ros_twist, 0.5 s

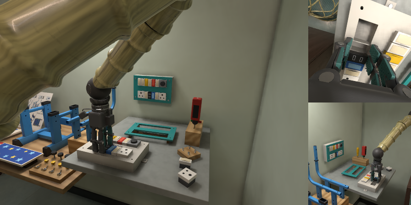R 520 -111 60, 1 -1 -100, 98 19 1, 44. Base. Camera 103 -576 394, 84 48 -25, 50 -87 3

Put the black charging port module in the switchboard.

twist: {linear: {x: 0.000, y: 0.000, z: 0.000}, angular: {x: 0.01, y: 0.00, z: 0.00}}
gripper: {position: 0.054}
cmd_vel: {linear: {x: 0.000, y: 0.000}, angular: {z: 0.000}}
